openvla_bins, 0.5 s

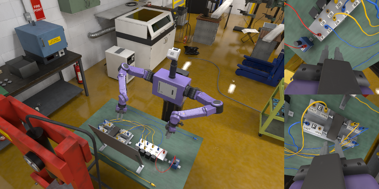R -205 215 1639, -22 89 40, -97 -16 -18, 22. L 212 348 1521, -24 84 49, -10 -52 85, 23. Base. Camera 2244, 2 -77 -64

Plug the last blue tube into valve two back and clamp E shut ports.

123 92 191 186 86 121 72 193 128 144 122 185 99 70 128 128 128
